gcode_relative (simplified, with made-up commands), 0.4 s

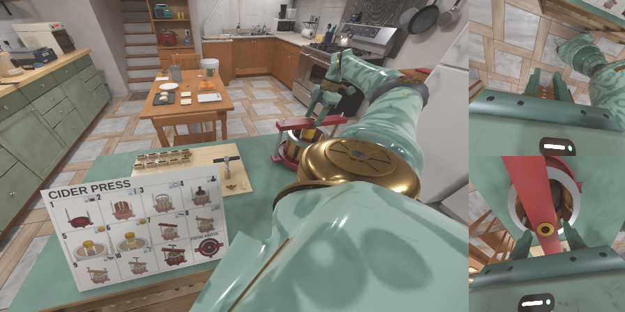R 151 -776 234, 13 13 -98, -70 72 0, 62. L 376 263 350, -1 0 -100, -66 -75 0, 26. Base. Head -58 42. Camera 92 -71 589, 40 -63 -67, -84 -54 0

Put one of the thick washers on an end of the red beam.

T1 G91 G1 X12.6 Y72.0 Z26.0 A-1.6 B2.1 C-0.1 S61.9
